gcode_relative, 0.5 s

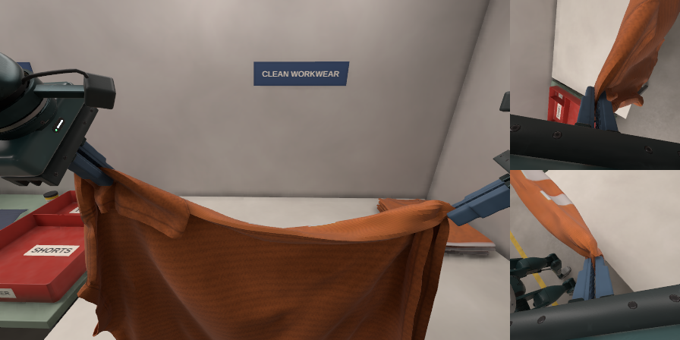R 415 -275 1218, 29 54 -79, 88 -47 0, 4. L 416 242 1267, 61 -5 -79, -79 0 -61, 4. Base. Head 3 22. Camera 122 5 1397, 93 5 -37, 5 -100 0

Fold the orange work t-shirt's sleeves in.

T1 G91 G1 X-0.6 Y0.1 Z-41.7 A0.0 B0.0 C0.0 S2.6
T2 G91 G1 X-0.4 Y-0.1 Z-41.3 A0.0 B0.0 C0.0 S3.5
